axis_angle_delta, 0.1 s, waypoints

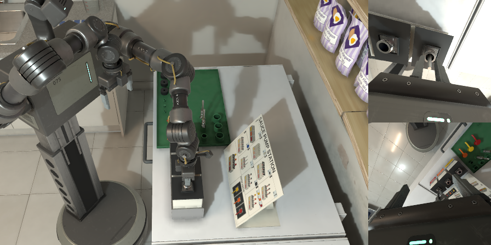R 313 48 542, 0 0 -100, 0 100 0, 110. L 603 72 226, 0 0 -100, 62 -79 0, 26. Base. Camera 1050 -587 1434, -39 55 -74, 82 58 0

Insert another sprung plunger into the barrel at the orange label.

right position: 0.0 0.0 0.1
left position: 0.0 0.0 3.8; rotation: -0.98 -0.13 0.13 0.5
base: 0.0 0.0 0.0
